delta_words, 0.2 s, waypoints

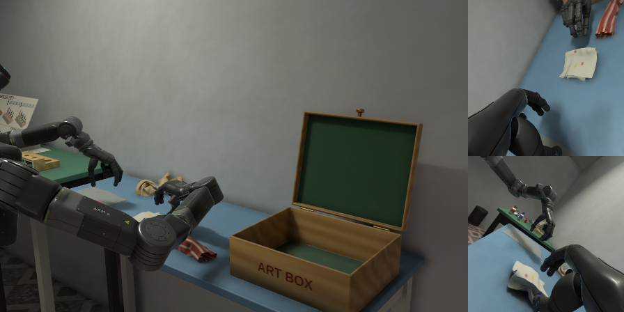R -226 540 1469, -41 81 43, -56 -59 58, 40, tips 14 20 124, 24 74 125, 6 74 125, -10 40 66, -21 39 60. L -461 513 1658, 0 100 0, -99 0 -11, 61, tips 15 -9 124, 24 -85 126, 7 -85 125, -10 -41 66, -21 -39 60. Base. Camera 615, 0 25 97, 100 1 0

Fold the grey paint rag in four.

R up 13 near 1 tipnear 4 cw 5 tipright 3 open 4t501498500i500502500m500502500r500500499l500500500 L right 2 ccw 2 open 4t500501500i500499500m500498500r500500500l500500500 B500500500
